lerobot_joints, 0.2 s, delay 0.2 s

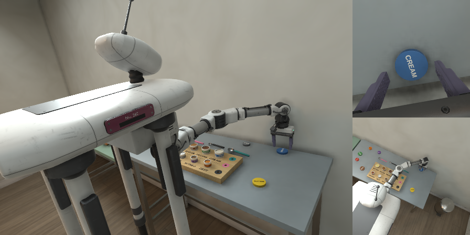R joints -2 91 94 49 -94 -88 -47, 870 -268 41, 0 -1 -100, 0 100 -1, 75. Torso joints 668. Base. Camera -254 -603 649, 66 68 -31, 67 -72 -16
{"j1.pos": -1.6, "j2.pos": 91.2, "j3.pos": 93.6, "j4.pos": 48.8, "j5.pos": -93.9, "j6.pos": -87.7, "j7.pos": -47.3, "grip.pos": 69, "t1.pos": 668.5, "forward.pos": 0.0, "left.pos": 0.0, "turn_left.pos": 0.0}

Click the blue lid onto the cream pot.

{"j1.pos": -1.7, "j2.pos": 89.1, "j3.pos": 93.9, "j4.pos": 48.9, "j5.pos": -92.5, "j6.pos": -86.2, "j7.pos": -47.3, "grip.pos": 69, "t1.pos": 668.5, "forward.pos": 0.0, "left.pos": 0.0, "turn_left.pos": 0.0}
